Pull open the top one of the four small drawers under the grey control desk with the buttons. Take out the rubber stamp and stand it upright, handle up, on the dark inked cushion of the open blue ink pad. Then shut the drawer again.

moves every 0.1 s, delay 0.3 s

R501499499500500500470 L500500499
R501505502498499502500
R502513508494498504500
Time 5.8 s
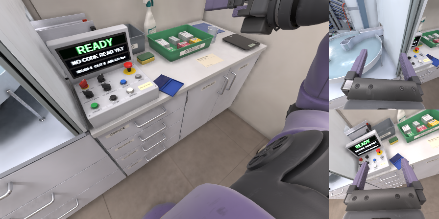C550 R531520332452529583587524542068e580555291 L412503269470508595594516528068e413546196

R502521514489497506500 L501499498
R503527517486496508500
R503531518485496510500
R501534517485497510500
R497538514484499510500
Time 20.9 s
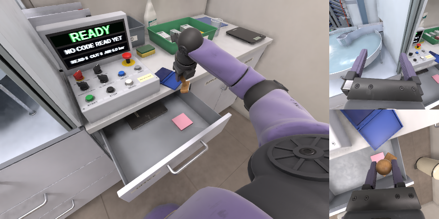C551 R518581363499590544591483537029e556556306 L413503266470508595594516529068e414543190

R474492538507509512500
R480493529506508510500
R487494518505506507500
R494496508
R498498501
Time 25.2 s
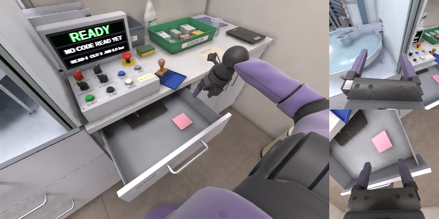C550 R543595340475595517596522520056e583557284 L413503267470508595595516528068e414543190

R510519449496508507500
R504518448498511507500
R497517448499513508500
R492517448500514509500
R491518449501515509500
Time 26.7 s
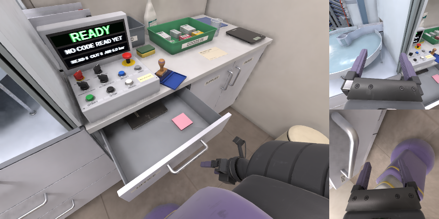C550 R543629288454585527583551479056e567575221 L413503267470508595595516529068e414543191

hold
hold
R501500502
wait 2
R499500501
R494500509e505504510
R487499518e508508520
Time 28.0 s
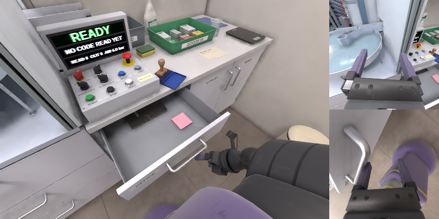C550 R536629298455585527584551479055e568582234 L413503267470508595594516529068e413543191

R470497542e479514544
R471497542e477509544
R471498541e476504543
R474497537e477501538
R477497532e478498532
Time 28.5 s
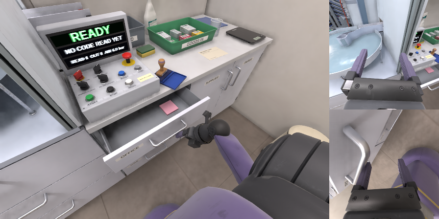C550 R520629322455586526584550479056e558591259 L413503267470508595594516529068e414543191

R483498524e482497524
R487497518
R490498514
R492498512
R495498507
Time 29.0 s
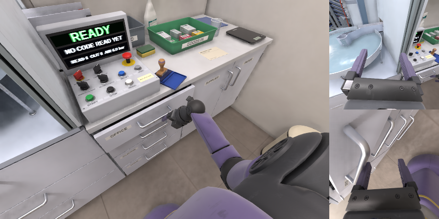C550 R507629340455585526584550479055e548590275 L413503267470508595594516529068e414543190

hold
hold
R508499489
R514498479
R517494470
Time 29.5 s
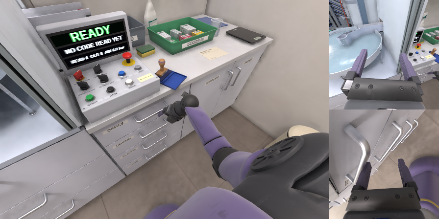C550 R504628344455585527583551479056e546589278 L413503266470508595594516529068e414543190

R516491466e516505471
R512491471
R508493480
R504497490
hold
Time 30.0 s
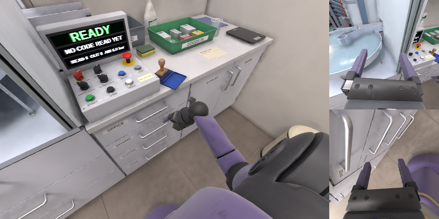C550 R511625330455585528583551479056e554591265 L413503267470508595594516529068e414543190

hold
hold
R501499499
hold
hold
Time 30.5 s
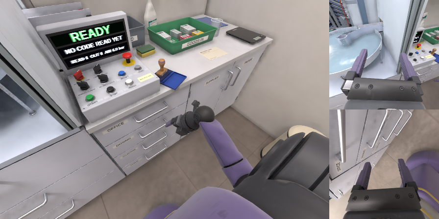C550 R512624327455585527583551479056e556591263 L413503267470508595595516529068e414543190

hold
hold
hold
hold
hold
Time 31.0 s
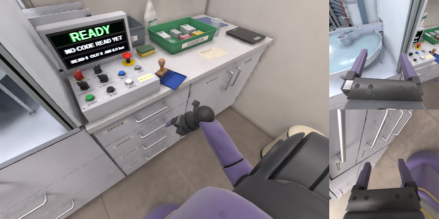C550 R512624327455585527583551479056e556591263 L413503267470508595594516529068e414543190

done
